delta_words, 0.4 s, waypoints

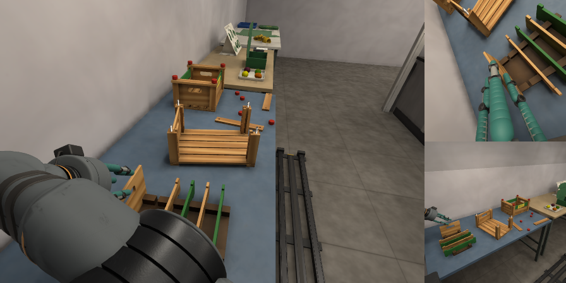R -213 406 405, 10 68 73, 99 1 -15, 42. Base. Camera 1361, 2 56 83, 100 -3 0

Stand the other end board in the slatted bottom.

R right 4 down 55 away 22 tipnear 1 cw 1 B500500500
